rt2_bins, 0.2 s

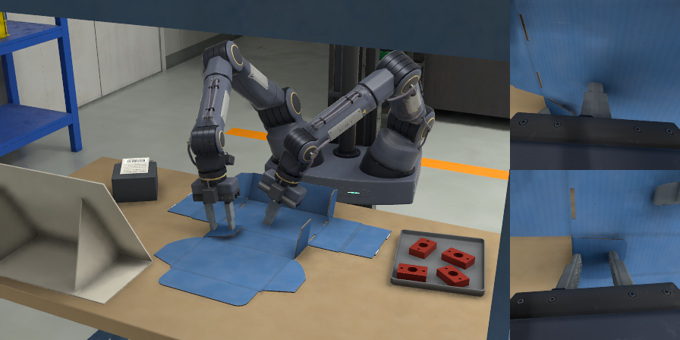R 601 -202 22, 3 15 -99, 5 99 15, 40. L 531 -101 16, 6 -36 -93, 23 91 -34, 0. Base. Camera 2113 363 860, -88 -28 -39, -29 96 -1

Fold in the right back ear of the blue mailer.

0 138 142 135 124 131 108 172 128 128 128 128 128 128 254 128 128 128
